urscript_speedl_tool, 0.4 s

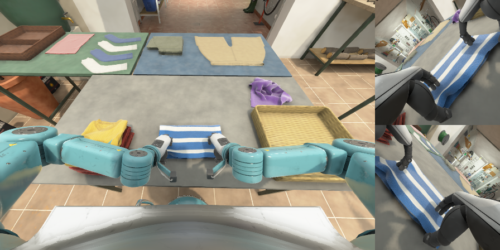R 109 491 201, -1 100 5, -17 -5 98, 60, tips 15 9 124, 21 84 125, 4 84 125. L -86 491 195, 1 100 6, -17 6 -98, 60, tips 15 -9 124, 21 -85 125, 4 -85 125. Base. Head 0 56. Camera 1331, 0 83 56, 100 0 0

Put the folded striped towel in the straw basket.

speedl(in_tool([-0.002, 0.006, 0.015, -0.09, 0.01, 0.00]), a=5) # right
rq_move(96) # right
set_thumb([0.000, 0.000, 0.000]) # right
set_index([0.000, 0.000, 0.000]) # right
set_middle([0.000, 0.000, 0.000]) # right
speedl(in_tool([-0.004, -0.007, 0.016, 0.06, 0.00, 0.00]), a=5) # left
rq_move(94) # left
set_thumb([0.000, 0.000, 0.000]) # left
set_index([0.000, 0.000, 0.000]) # left
set_middle([0.000, 0.000, 0.000]) # left
set_base([0.000, 0.000, 0.000])
set_head([0.00, 0.00])
